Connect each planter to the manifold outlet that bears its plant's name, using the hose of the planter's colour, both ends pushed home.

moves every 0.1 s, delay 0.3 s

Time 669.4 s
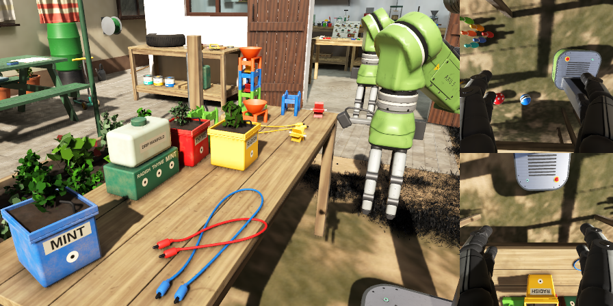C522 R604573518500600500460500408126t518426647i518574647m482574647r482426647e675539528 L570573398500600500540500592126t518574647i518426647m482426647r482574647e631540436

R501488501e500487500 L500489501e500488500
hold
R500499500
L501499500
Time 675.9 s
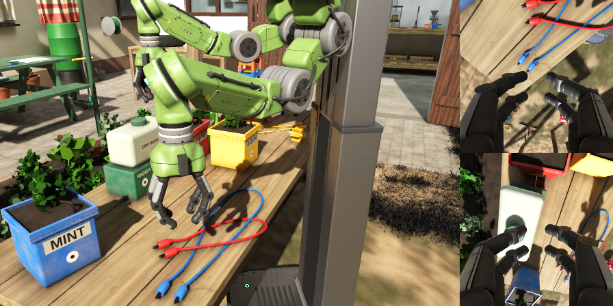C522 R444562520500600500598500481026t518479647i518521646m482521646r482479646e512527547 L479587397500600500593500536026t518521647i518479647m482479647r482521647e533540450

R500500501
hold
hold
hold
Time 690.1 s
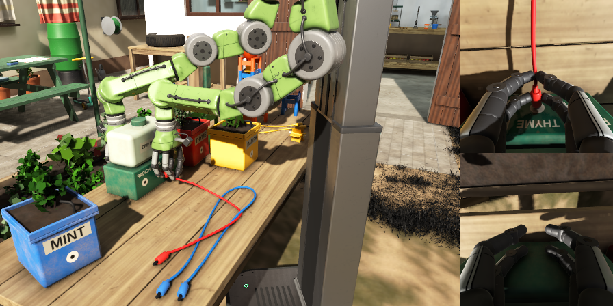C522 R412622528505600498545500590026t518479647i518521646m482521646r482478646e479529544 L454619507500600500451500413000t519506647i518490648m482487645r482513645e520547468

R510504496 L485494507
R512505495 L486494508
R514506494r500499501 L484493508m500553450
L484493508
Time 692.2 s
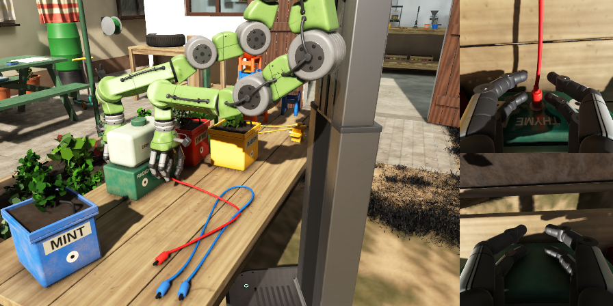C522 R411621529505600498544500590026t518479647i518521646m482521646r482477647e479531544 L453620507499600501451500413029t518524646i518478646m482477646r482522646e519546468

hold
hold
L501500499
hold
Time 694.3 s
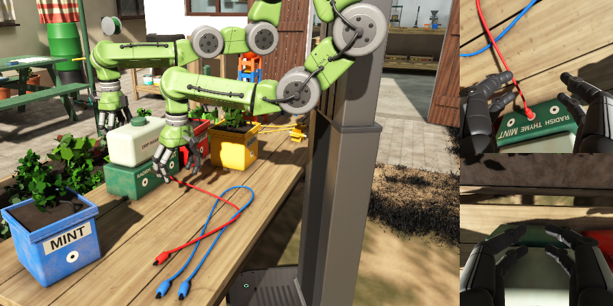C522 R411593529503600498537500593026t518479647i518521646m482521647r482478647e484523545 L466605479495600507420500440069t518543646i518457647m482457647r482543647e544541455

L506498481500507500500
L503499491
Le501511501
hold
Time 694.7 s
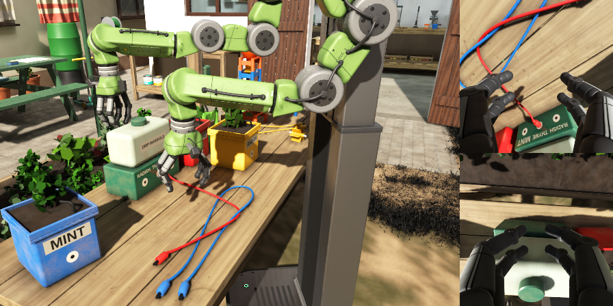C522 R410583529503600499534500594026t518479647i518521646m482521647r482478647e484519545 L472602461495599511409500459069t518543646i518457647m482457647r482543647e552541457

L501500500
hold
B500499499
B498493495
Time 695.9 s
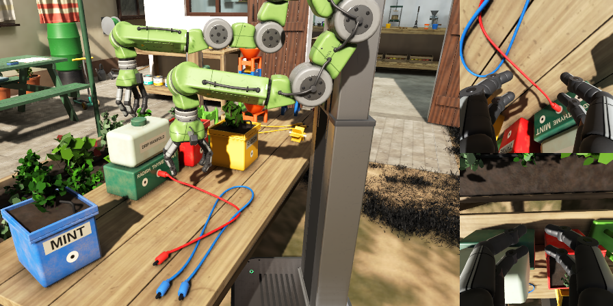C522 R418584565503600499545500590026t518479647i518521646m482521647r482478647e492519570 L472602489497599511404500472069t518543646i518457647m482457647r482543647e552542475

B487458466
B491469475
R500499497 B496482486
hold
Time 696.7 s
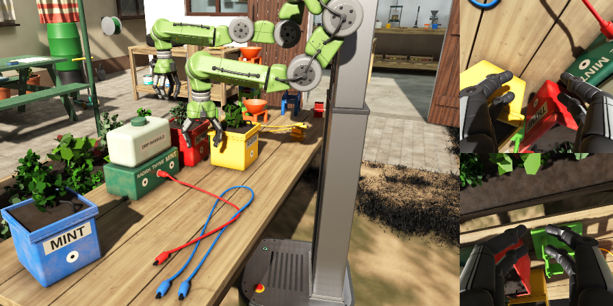C522 R437583617502600498558501581026t518479647i518521646m482521647r482478647e512519612 L478602533498599511401500488069t518543646i518457647m482457647r482543647e554542510

hold
hold
hold
hold
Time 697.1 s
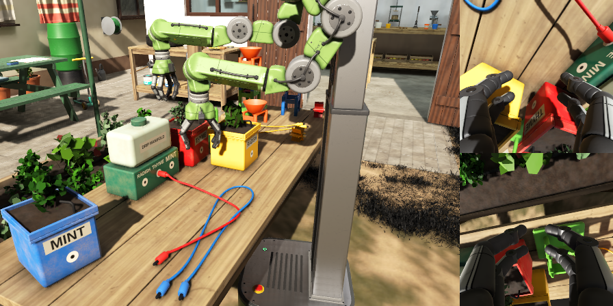C522 R436583616503600498558500581026t518479647i518521646m482521647r482478647e512519612 L477602532499599512401500488069t518543646i518457647m482457647r482543647e554542509

hold
L502494498
Re500499500 L504487498500502500500e502503500
Re499498500 L509484495501505500500e506504500
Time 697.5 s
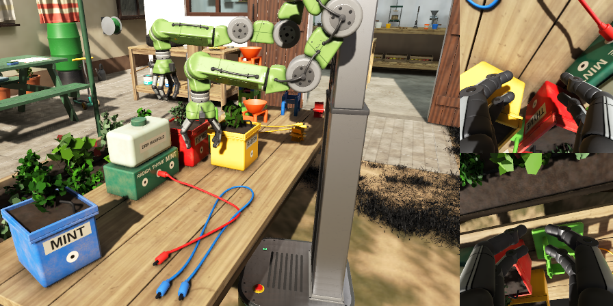C522 R436583616502600498558500581026t518479647i518521646m482521647r482478647e512519612 L478602532499599511401500488069t518543646i518457647m482457647r482543647e554542509

L514487492501508500500
L520492492502512500500
L524500494503516500500
L524509498503520499500
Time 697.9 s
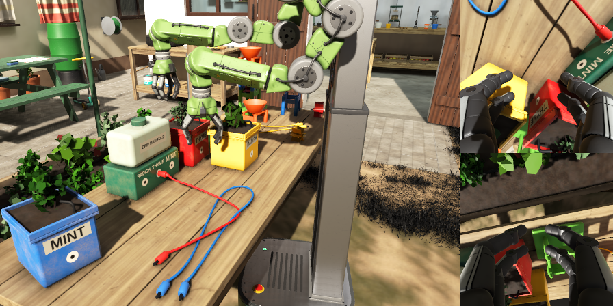C522 R436583616503600498558500581026t518479647i518521646m482521647r482478647e512518612 L480598531499599512400500492069t518543646i518457647m482457647r482543647e555543509

L521517503503522499500
L517524508503522499500
L514529510503520499500
L512534510503515499500
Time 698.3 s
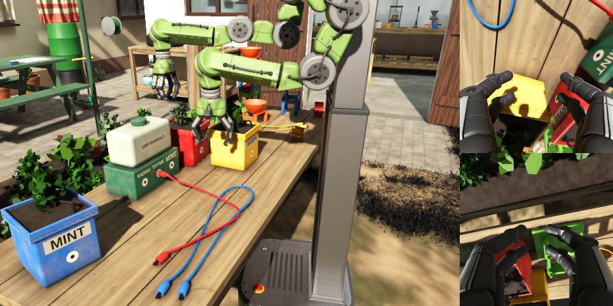C522 R436583616502600498558500581026t518479647i518521646m482521647r482478647e512518612 L489599529503599516401500517069t518543646i518457647m482457647r482543647e563540509

L509535509502509500500
L506528506501505500500
L503519503
L502510501
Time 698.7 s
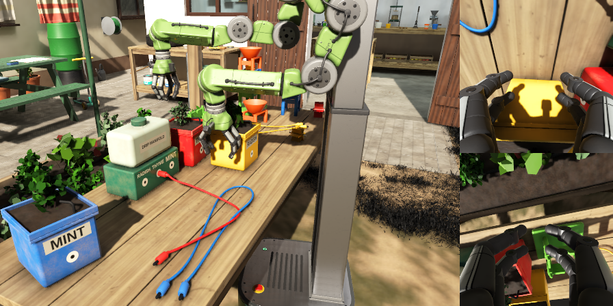C522 R436583616502600498558500581026t518479647i518521646m482521647r482478647e512518612 L494612533509598519409500541069t518543646i518457647m482457647r482543647e564542508

hold
hold
hold
Re499495500 L501503500e499496500
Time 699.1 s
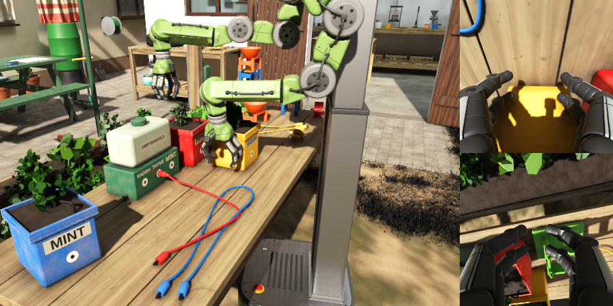C522 R436583616502600498558500581026t518479647i518521646m482521647r482478647e512518612 L495619535510598519410500544070t518543646i518457647m482457647r482543647e564545507

L501507502
L503511507
L506512511500500501500
L508507515
L511502518
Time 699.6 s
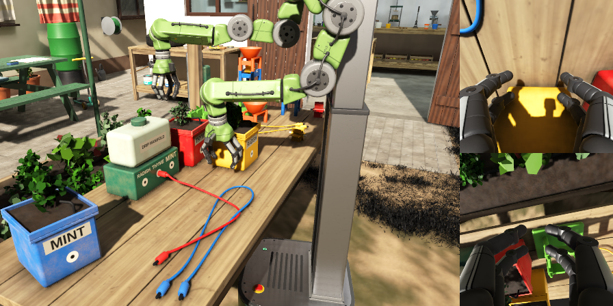C522 R436583616502600498558500581026t518479647i518521646m482521647r482478647e512517612 L495620535509598519410500544070t518543646i518457647m482457647r482543647e563544507

L515502523
L517502528501500498500
L519501531r500502501
L519501532
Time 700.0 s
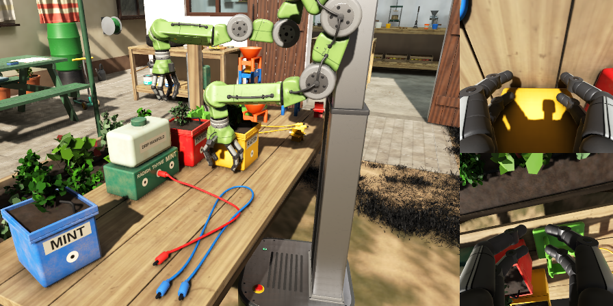C522 R436583615503600498558500581026t518479647i518521646m482521647r482478647e511517612 L496623538507598518410499543070t518543646i518457647m482457646r482542646e564545504

L518501530r500502501
L517501529m500500501r500502501
L517500530
L516500530r500502501
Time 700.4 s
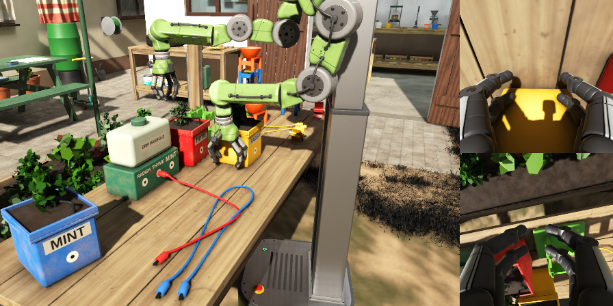C522 R436583615503600498558500581026t518479647i518521646m482521647r482478647e512517612 L500624546508598517410500543070t518543646i518457647m482457646r482542646e562546500

L517500530
L515501529m500500501
L513501527
L511501523m500499501
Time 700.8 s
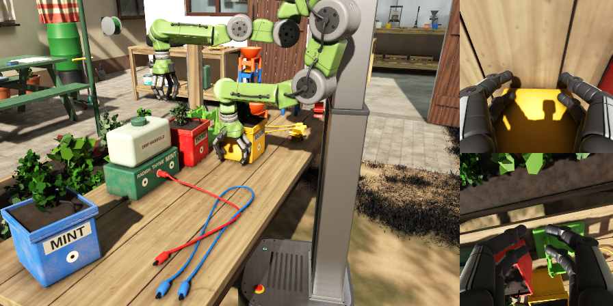C522 R436583615503600499558500581026t518479647i518521646m482521647r482478647e512517612 L504623554508598517410500543070t518543646i518457647m482458646r482543647e559547498

hold
Lm500498501
L503500507
L501500502
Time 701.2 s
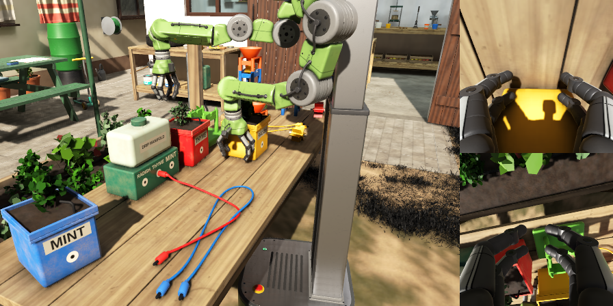C522 R436583616503600498558500581026t518479647i518521646m482521647r482478647e512517612 L507624560508598517410500543070t518543646i518457647m482458647r482544647e556548497

L499500498
L498500494r500501500
L498500495
Lm500500499r500499499
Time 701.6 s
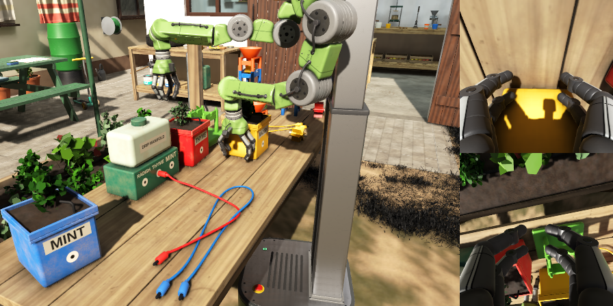C522 R436583616502600498558500581026t518479647i518521646m482521647r482478647e512517613 L508624562509598518410500543070t518543646i518457647m482457647r482543647e556548497

hold
Le502509498
hold
hold
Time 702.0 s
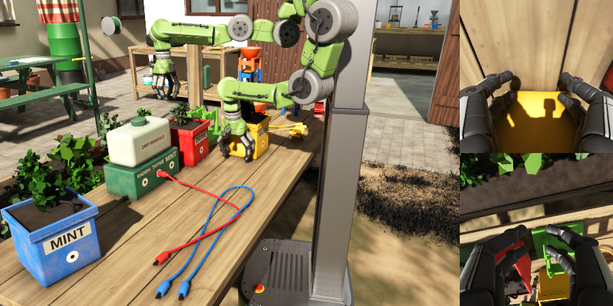C522 R436583616502600498558500581026t518479647i518521646m482521647r482478647e512517612 L507624561509598519410500544070t518543646i518457647m482457647r482544647e557548497

hold
hold
hold
R500495500 L499494497500498500500t500494500i500505499m500506500r500494500
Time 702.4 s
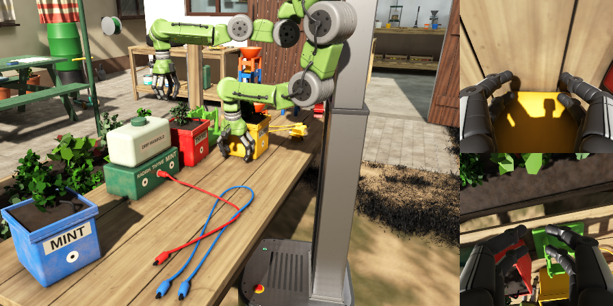C522 R436583616502600498558500581026t518479647i518521646m482521647r482478647e512517612 L507624560509598519410500544070t518543646i518457647m482457647r482543646e557549497

R498492500 L497489493500495500500t500489500i500511499m500511500r500489500
R495497499500498500500 L492487486499488501500t500488500i500512500m500512500r500488500
R493507497500496501500 L487488478498481501500t500488500i500512500m500512500r500488500
R494515496501496501500 L480489470498474500500t500488500i500512500m500512500r500488500
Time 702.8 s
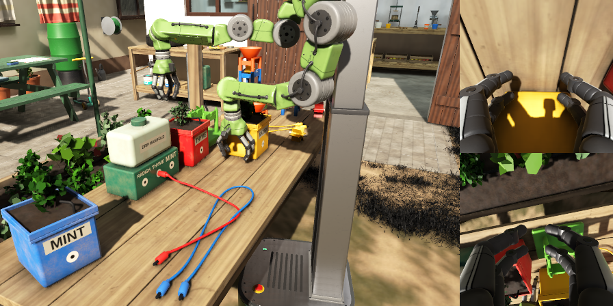C522 R436583616503600498558500581026t518479647i518521646m482521647r482478647e512517612 L507623560509598519410500543068t518542646i518458647m482458647r482542646e558549497

R495519496501496501500 L474490465498469500500t500495499i500508499m500508499r500492499
R491527497500496501500 L470491463497466500500t500479492i500530488m500531488r500470488
R484534498500497501500 L468492464497466500500t500498500i500502500m500503500r500498500
R480534499500498501500 L465492465497466500500t500489497i500516495m500516495r500484495
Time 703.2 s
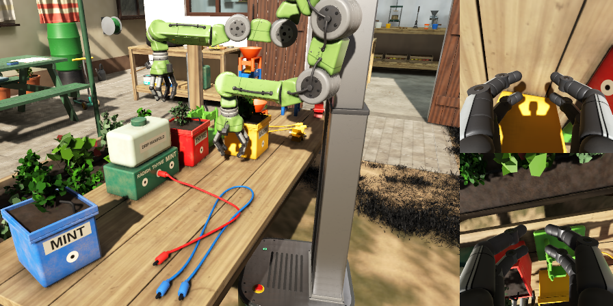C522 R433585615502600499555500584026t518479647i518521646m482521647r482478647e509517612 L501618551504598519402500519038t518526647i518472646m482472647r482528646e563547498

R482527499500498501500 L461492464496465500500t500508504i500489505m500488505r500511505
R492509499500498501500 L459492464496465499500
R504490498501498502500 L458492463497465499500i500489504r500511504
R502498500500500500500 L502499500500500500500
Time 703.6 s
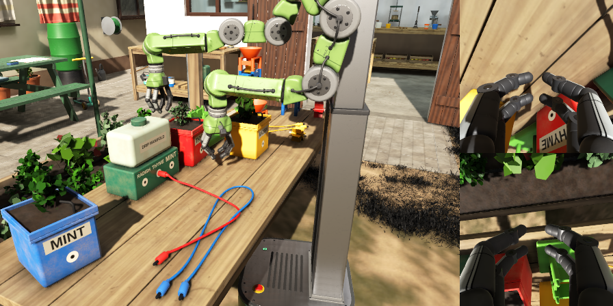C522 R428598614502600499551500586026t518479647i518521646m482521647r482478647e502521612 L488615536496599516404501471013t518516644i518487643m482487643r482513643e565547505

hold
R500504501
hold
hold
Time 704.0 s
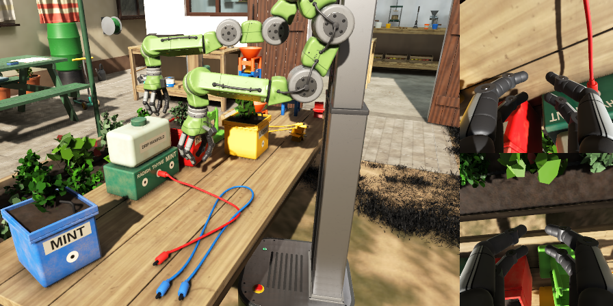C522 R425599614501600499549500587026t518479647i518521646m482521647r482478647e501521611 L476612526493599511419501441025t518521647i518479646m482479646r482521646e558549510

hold
hold
hold
hold
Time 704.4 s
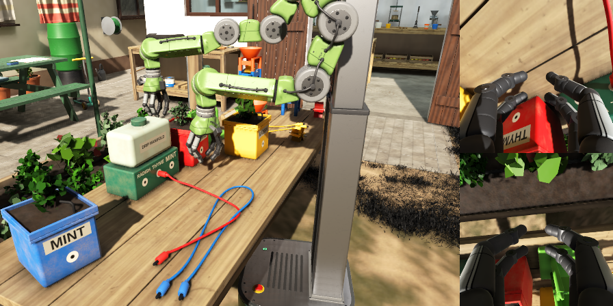C522 R425601614502600499550500587026t518479647i518521646m482521647r482478647e499520612 L480613529493599512415501448026t518521647i518479647m482479646r482521646e560549509

hold
hold
L496496497500497500500
L490492493500493500500
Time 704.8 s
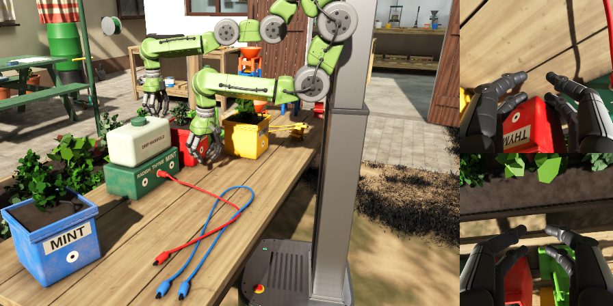C522 R425601614502600499550500587026t518479647i518521646m482521647r482478647e499520612 L480613529494599512414501448026t518521647i518479647m482479646r482521646e560549509

L480489485499486500500
L472488477498479499500
L468487469498474499500
L468487463499472499500
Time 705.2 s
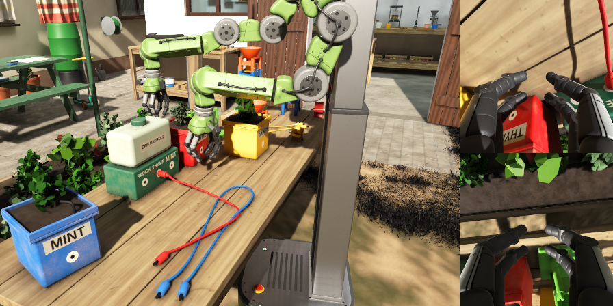C522 R425601614502600499550500587026t518479647i518521646m482521647r482478647e499520612 L478612527493599512417501444026t518521647i518479647m482479646r482521646e559549510

L501499500500500500500
hold
R501499500
hold
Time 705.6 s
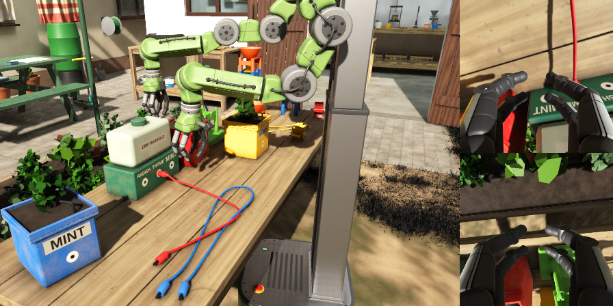C522 R425601614502600499550500587026t518479647i518521646m482521647r482478647e499520612 L469608520492599509431501427026t518521647i518479647m482479646r482521646e551549512

hold
hold
Le499504500
hold
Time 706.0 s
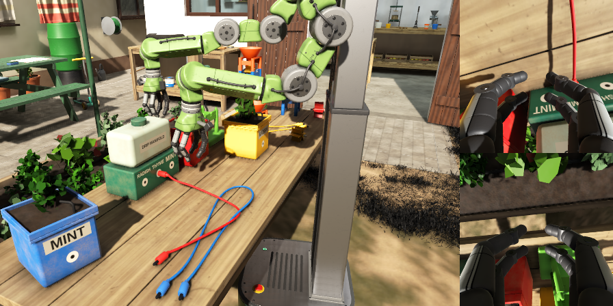C522 R425601614502600499550500587026t518479647i518521646m482521647r482478647e499520612 L469608520492599508432501427026t518521647i518479647m482479646r482521646e551549512

hold
hold
hold
hold
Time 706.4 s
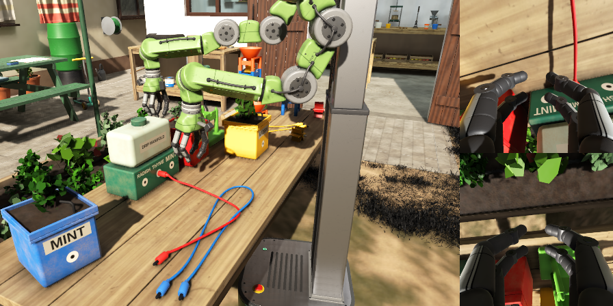C522 R425601614502600499550500587026t518479647i518521646m482521647r482478647e499521612 L469608520492599508431501427026t518521647i518479647m482479646r482521646e551550512

hold
hold
hold
hold
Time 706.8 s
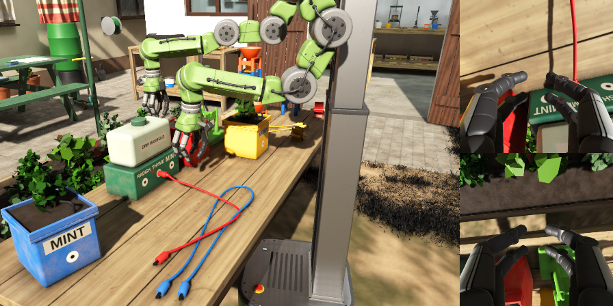C522 R425601614502600499550500587026t518479647i518521646m482521647r482478647e499521612 L469608520492599508431501427026t518521647i518479647m482479646r482521646e551550512

hold
Re498494500 L504500503500502500500e502493499
L507501506500504500500e505493499
L511502510500505500500
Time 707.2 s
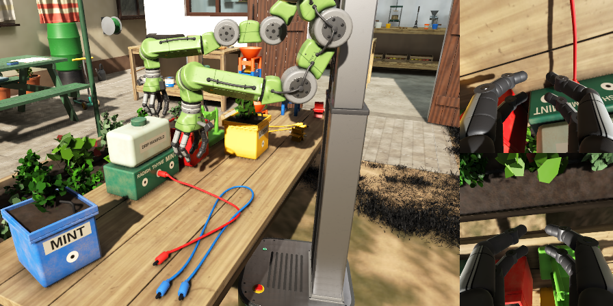C522 R425601614502600499550500587026t518479647i518521646m482521647r482478647e499521612 L469608520492599508431501427026t518521647i518479647m482479646r482521646e551550512

L513503512500506500500
L514501513500507501500
L514501513500508501500
L512501511500507500500
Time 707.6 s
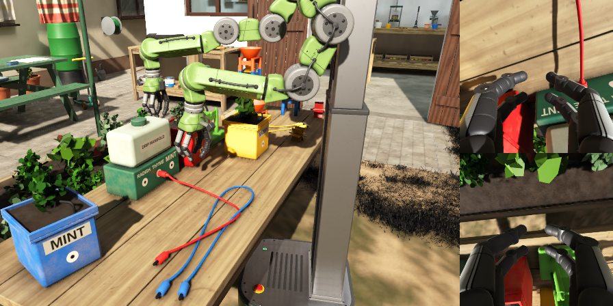C522 R425601614502600499550500587026t518479647i518521646m482521647r482478647e499520612 L472609523493599509428501431026t518521647i518479647m482479646r482521646e553548511

L509501509500505500500
L506501505
L503501502501501500500
hold
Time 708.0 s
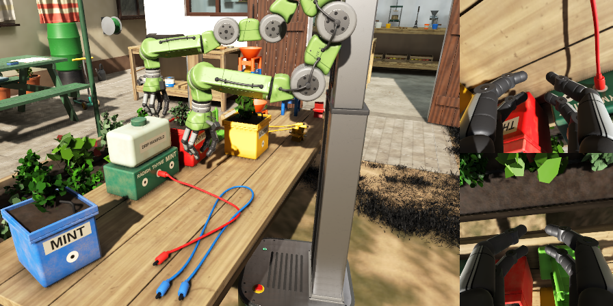C522 R425601614502600499550500587026t518479647i518521646m482521647r482478647e499520612 L477609528493599509421500439026t518521647i518479647m482479646r482521646e557548509

L501499500
hold
Le497507500
L501500500
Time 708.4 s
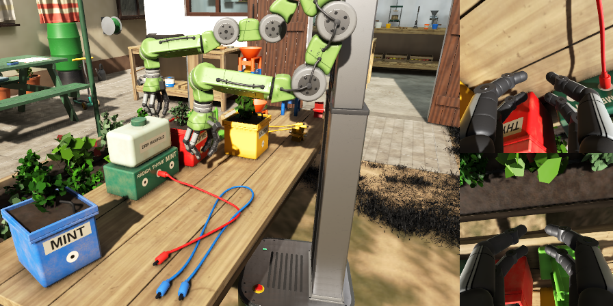C522 R425601614502600499550500587026t518479647i518521646m482521647r482478647e499520612 L478610529493599510420500440026t518521647i518479647m482479646r482521646e558548509

Le496518500
Le496520500
Le496522501
Le496522501
Le496523501
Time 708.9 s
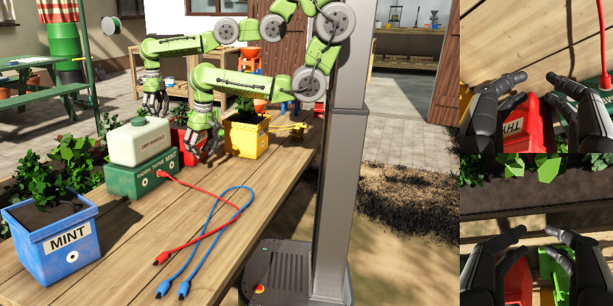C522 R425601614502600499550500587026t518479647i518521646m482521647r482478647e499520612 L478610529493599510420500440026t518521647i518479647m482479646r482521646e558549509

Le496523501
Le496523501
Le496524501
Le496524501
Le496524501
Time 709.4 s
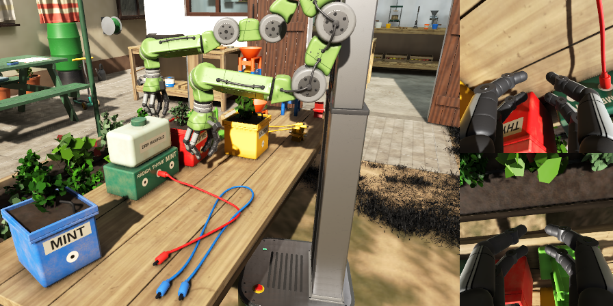C522 R425601614502600499550500587026t518479647i518521646m482521647r482478647e499520612 L478610529493599510420500440026t518521647i518479647m482479646r482521646e558549509

Le496524501
Le496524501
Le496524501
Le496524501
